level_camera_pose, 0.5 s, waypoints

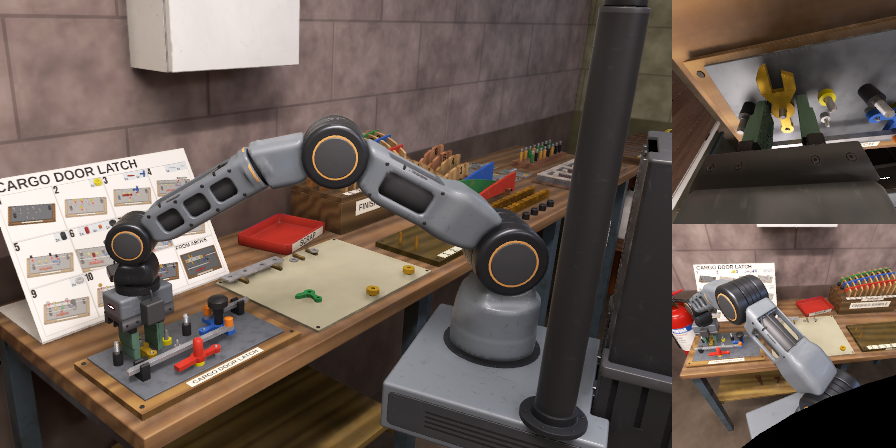R -303 531 893, 0 100 0, 64 0 77, 32. Base. Camera 562, 1 33 94, 100 -3 0
R424633473500600500564500577032 B500500500

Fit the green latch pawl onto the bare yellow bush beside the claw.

R424627473500600500565500576030
